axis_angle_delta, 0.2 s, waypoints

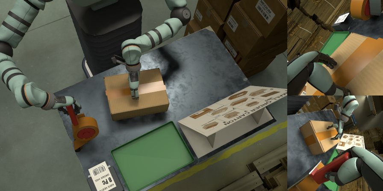R 481 -349 1038, 30 -2 -95, 9 100 0, 16, tips 16 26 104, 20 54 105, 3 54 105. L 456 -70 916, 2 0 -100, -96 28 -1, 64, tips 13 -1 104, 18 -77 105, 3 -77 105. Base. Camera 912 -281 2092, -32 19 -93, 46 89 2

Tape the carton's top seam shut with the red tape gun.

right position: 3.8 -0.3 0.9; rotation: 0.10 1.00 0.00 9.6; gripper: 0.0; thumb: 0.5 3.4 -1.8; index: -0.3 -2.3 -1.0; middle: 0.1 -1.2 -0.7
left position: 0.0 0.1 -0.9; rotation: 0.09 0.96 0.25 0.3; gripper: 4.8; thumb: 0.1 -0.7 0.1; index: 0.0 0.0 0.0; middle: 0.0 0.1 0.1
base: 0.0 0.0 0.0
